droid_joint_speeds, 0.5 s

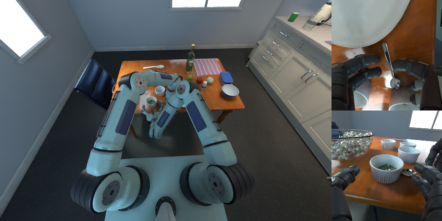R joints -12 84 15 114 54 -118 98, 633 84 795, 97 14 -21, 14 -99 0, 121, tips 0 -72 177, 15 71 178, -15 71 178. L joints -18 75 12 65 -69 65 24, 699 -51 763, 14 13 -98, -96 24 -11, 22, tips 0 23 158, 15 -22 160, -15 -21 160. Torso joints 500. Camera 42 -3 1575, 56 -3 -82, -5 -100 0

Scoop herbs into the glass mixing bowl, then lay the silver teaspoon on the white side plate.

[0.00, 0.00, 0.00, 0.00, 0.00, 0.00, 0.00, 0.20, 0.000, 0.000, 0.000, 0.000, 0.000, 0.000, 0.000, 0.000, 0.000, 0.02, 0.12, 0.03, -0.32, 0.18, 0.32, -0.09, 0.87, 0.000, -0.002, 0.000, 0.000, 0.003, 0.000, 0.000, 0.003, 0.000, 0.000]
